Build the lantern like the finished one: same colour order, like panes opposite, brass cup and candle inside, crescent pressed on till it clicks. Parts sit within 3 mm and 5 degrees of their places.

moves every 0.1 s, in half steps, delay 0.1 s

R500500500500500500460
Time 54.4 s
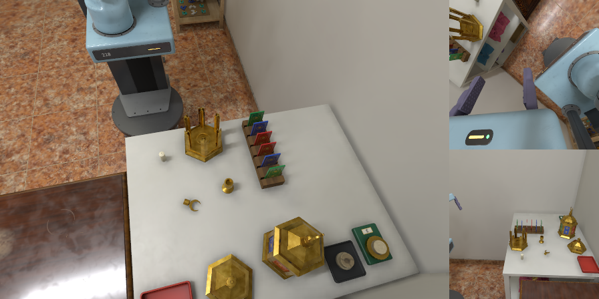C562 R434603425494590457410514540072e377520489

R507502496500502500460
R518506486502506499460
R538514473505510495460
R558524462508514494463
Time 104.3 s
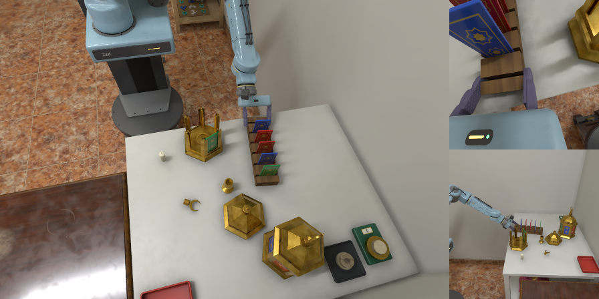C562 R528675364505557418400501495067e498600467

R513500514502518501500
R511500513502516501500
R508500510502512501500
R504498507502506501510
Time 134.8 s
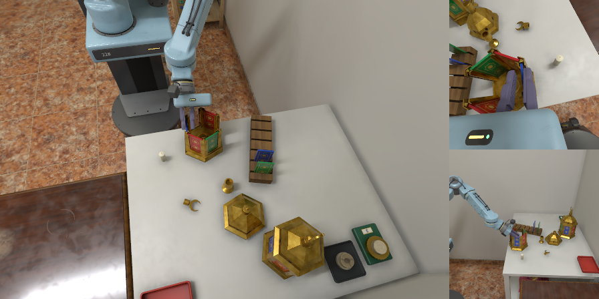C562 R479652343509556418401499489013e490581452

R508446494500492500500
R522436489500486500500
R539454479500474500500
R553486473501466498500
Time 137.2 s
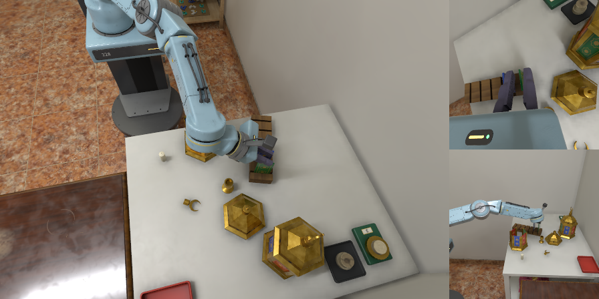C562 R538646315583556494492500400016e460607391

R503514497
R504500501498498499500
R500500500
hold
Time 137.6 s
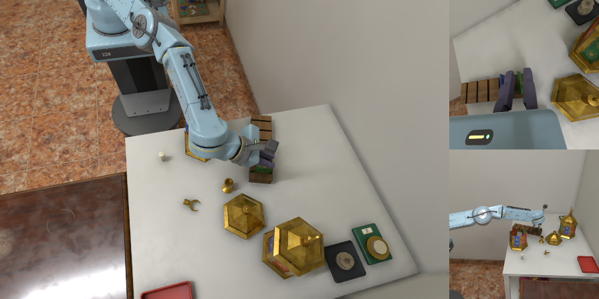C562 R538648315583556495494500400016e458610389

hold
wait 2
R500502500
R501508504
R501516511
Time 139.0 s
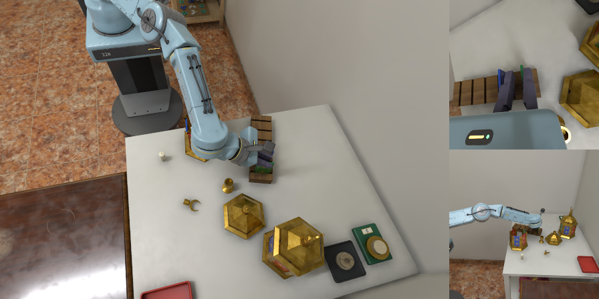C562 R539656319583555494493500400016e463609393

hold
hold
hold
hold
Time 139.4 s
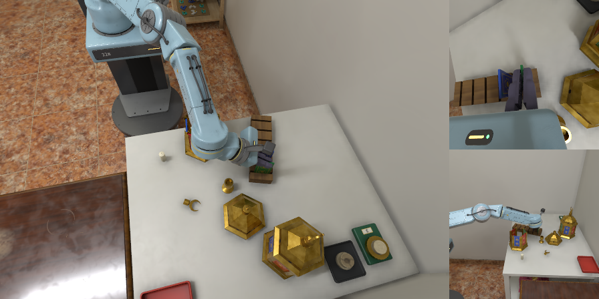C562 R539656319583556495493501400003e463609393

hold
hold
hold
R500484500
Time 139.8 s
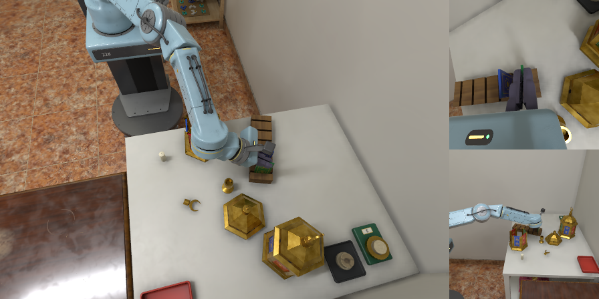C562 R539656319583556495493501400002e463609393

R500464500
R499434502
R499414502
R492400508500496500500
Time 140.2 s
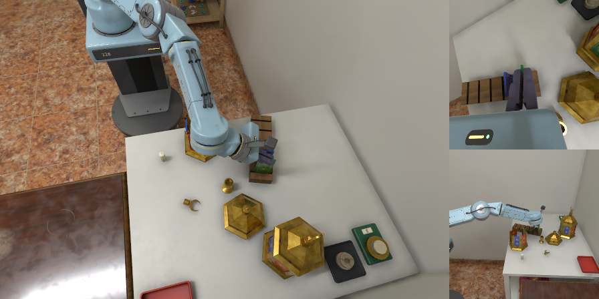C562 R539646319583556495493501400002e463601394

R479402515500492500500
R456422534500482500500
R433448554500472500500
R420476567500468500500
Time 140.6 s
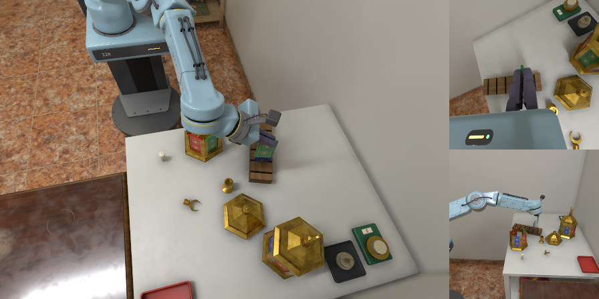C562 R532628324583556502503500400002e461583399

R412492572500464500500e482432522
R410500573500462500500e479446515
R411500569500464500500
R411500569500464500500
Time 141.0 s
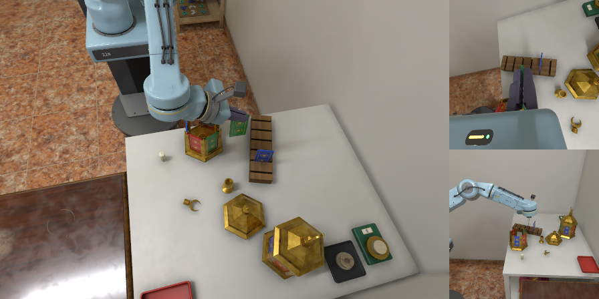C562 R514626339580555523528500404002e456569403

R406500570500462500500
R409500569500464500500
R416502564502466501500
R437512549502474501500
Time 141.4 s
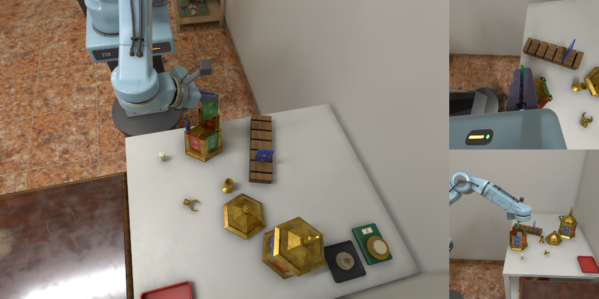C562 R497625352573555540549499413002e451562405

R461520529500484500500
R484518512499492502500
hold
hold
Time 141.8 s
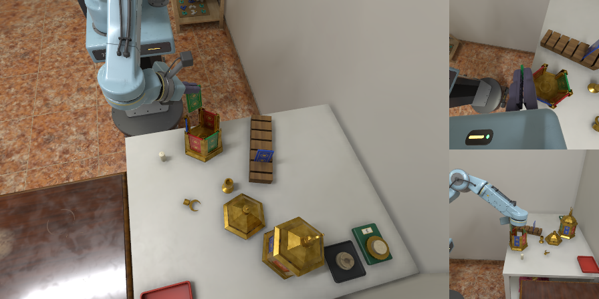C562 R487628359567555550560499420002e449560405

R500502500
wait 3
R499502498
R497504495
R495506495
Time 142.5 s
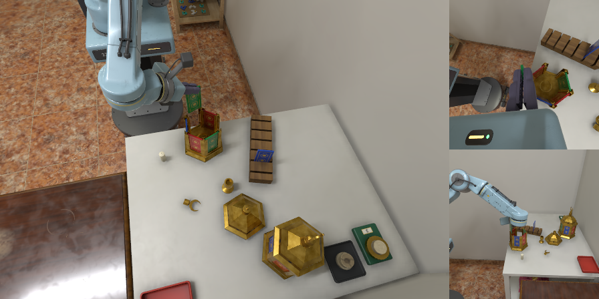C562 R487629359567556550560500420002e450561404

R495508495
R497510495
R499510498
R500510500
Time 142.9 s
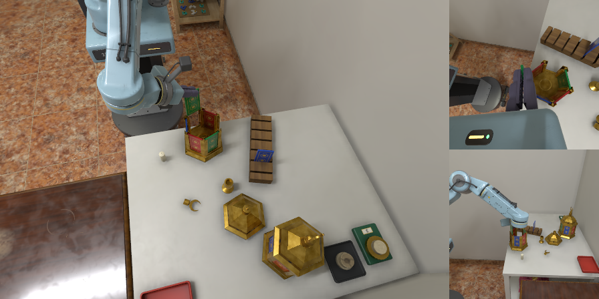C562 R486631358567556550560500420002e450562403

R500510500
R500510500
R500510500
R500508500
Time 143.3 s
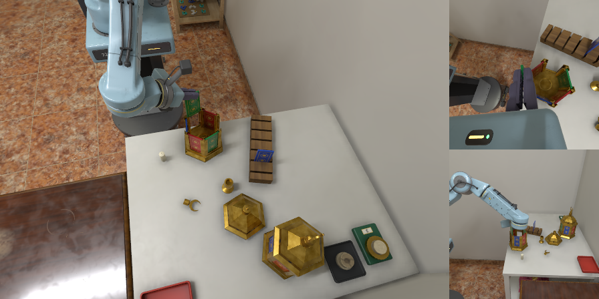C562 R486633358567556550560500420002e450563403

hold
hold
hold
R500512500
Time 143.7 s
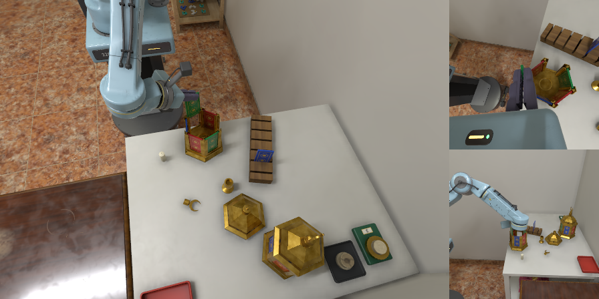C562 R486633358567556550560500420002e450564403

R500524500
R500534500e514524493
R500538500
R502546501
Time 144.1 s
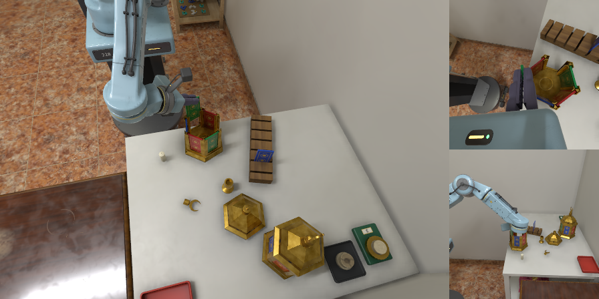C562 R486640358567556550560500420002e453568401

R500544500
R500542500501500502500
R500536500
R500528500
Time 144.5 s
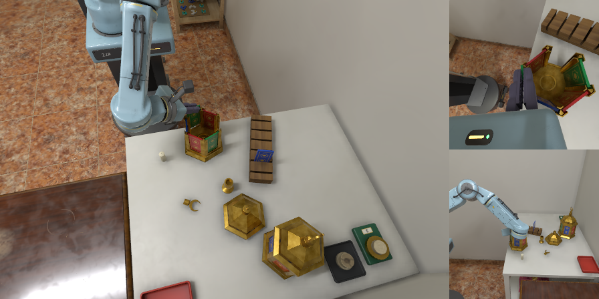C562 R486649358566556550560501420002e455574399

R500518500
R500514500
R500512500500500500510
R500508500500500500507
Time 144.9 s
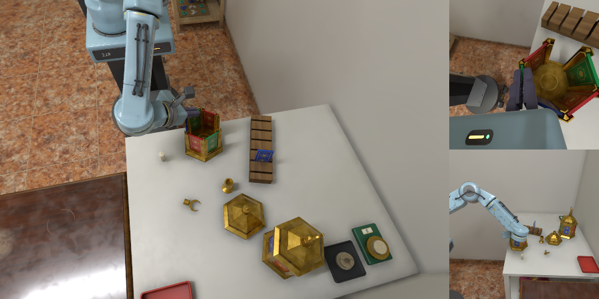C562 R486653358566556550560501420002e455576398

hold
hold
hold
hold
R501486498
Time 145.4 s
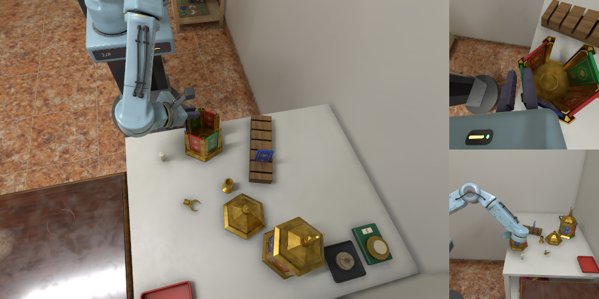C562 R486653358566556550560501420013e455577398

R503470497500500500503
R510446492500502500500
R522436487500508500500
R550454470498520499500
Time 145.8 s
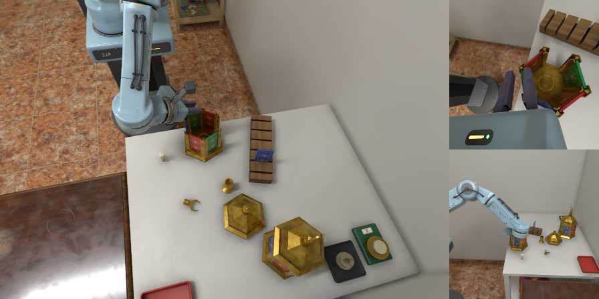C562 R489643356567556548558501418016e453571400

R577486453500530500500
R590506444500534500500e531534502
R588508443501536498500
R590510444499536498500
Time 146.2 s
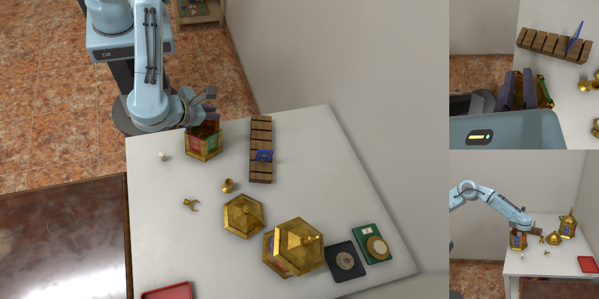C562 R506642345577556531537501407016e458575401

R590512442498536499500
R590510442498536499500
R590510442500536500500
R586510442500536500500
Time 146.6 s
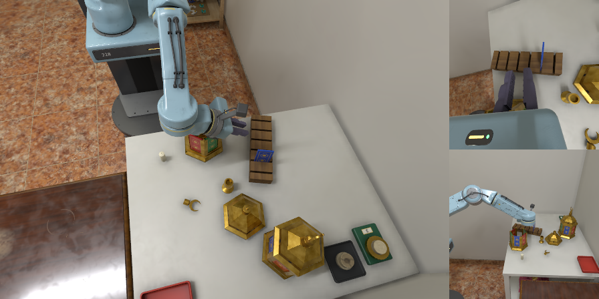C562 R526644333582556510512501401016e464585401

R581512445498534499500
R556520463498524499500
R529530479498514499500
R509522490
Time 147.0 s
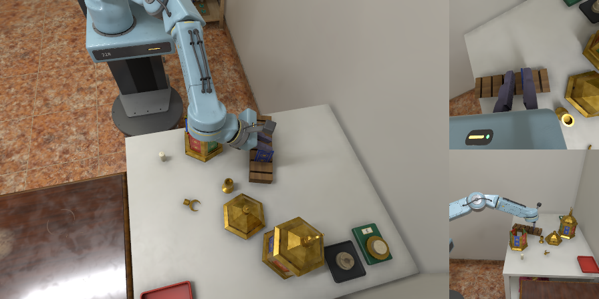C562 R538647325583556495495500400016e468596400

hold
R500502500
hold
hold
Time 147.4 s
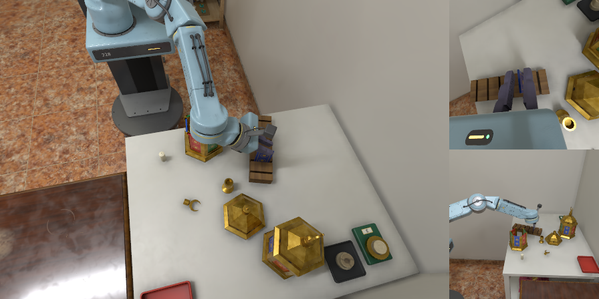C562 R539649325583556495494500400016e468597400

hold
R501508504
R502516509502502501500
R505524514
R505526514
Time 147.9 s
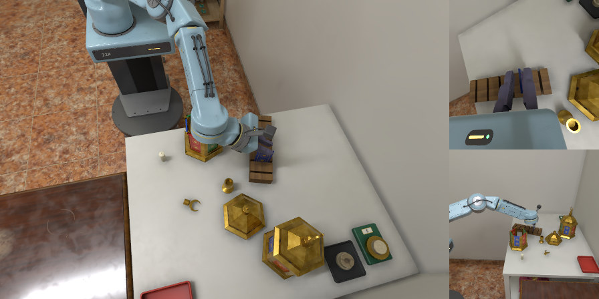C562 R539652327583556494493500400016e469597401

R503526511
R500522506
R501514502
hold
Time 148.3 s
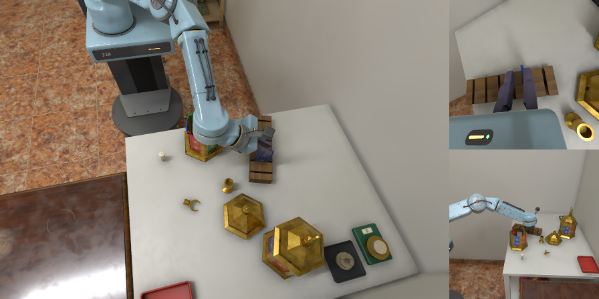C562 R540656328583556494493500400016e470599402

hold
R498500499500500500484
hold
R500500500
hold
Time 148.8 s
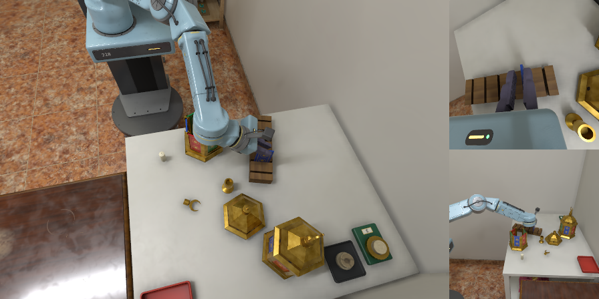C562 R539656328583556494493500400008e470599402

hold
hold
hold
hold
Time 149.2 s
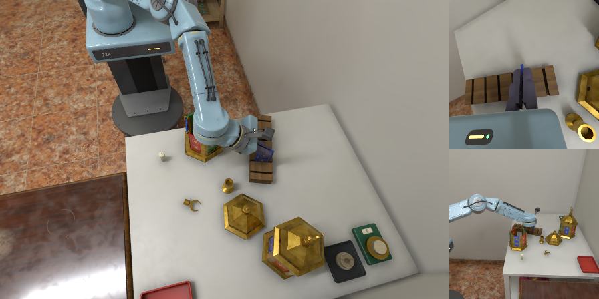C562 R540656328583556494493500400002e470599402

R500484500
R500464500
R498434501500502500500
R493416504500508500500
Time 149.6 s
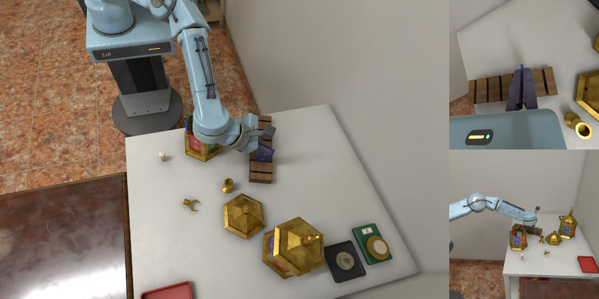C562 R540653328583556494493500400002e470597403

R483424510500520500500e516428550
R475448514500532500500
R471468517500538500500
R464480517500540500500
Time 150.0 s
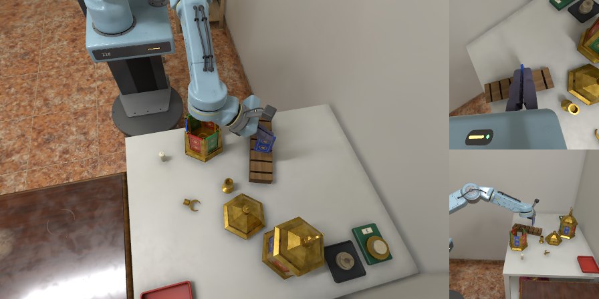C562 R535637330581555480476501403002e474579416

R464488517500540500500
R467488516499538502500
R467488516499540502500
R466488518500540500500
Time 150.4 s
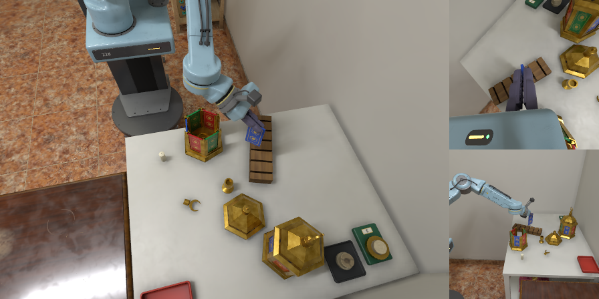C562 R528634334571556458449500414002e478571430

R464488517500540500500
R464488517499538502500
R464488517499538502500
R466488518500538500500e513494558
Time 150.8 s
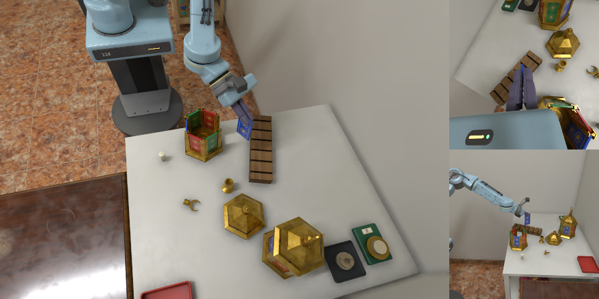C562 R520631338556556439426500433002e481566442

R466488518500540500500
R466488520500540500500
R464486519499538502500
R464486519499538502500
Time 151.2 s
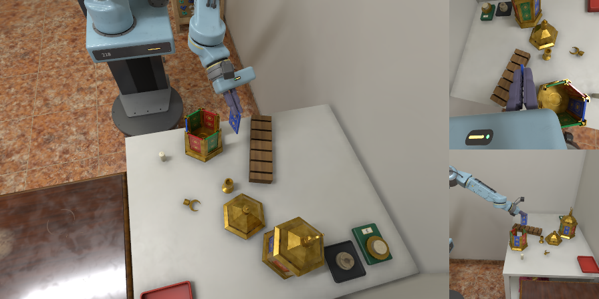C562 R512628342536556425410500457002e481564453

R466488520500538500500
R466490520500536500500
R473504515500528500500
R483514510500518500500
